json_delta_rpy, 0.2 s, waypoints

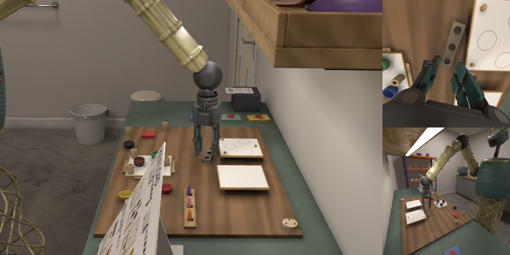R 848 -128 64, 1 0 -100, 96 -28 1, 37. Base. Camera 743 -1416 660, 4 92 -38, 100 -4 2

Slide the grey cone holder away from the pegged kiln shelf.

{"arm": {"position": {"x": -1.0, "y": -0.9, "z": -20.3}}, "base": {"forward": -0.1, "left": 0.0, "turn_left": 0.0}}
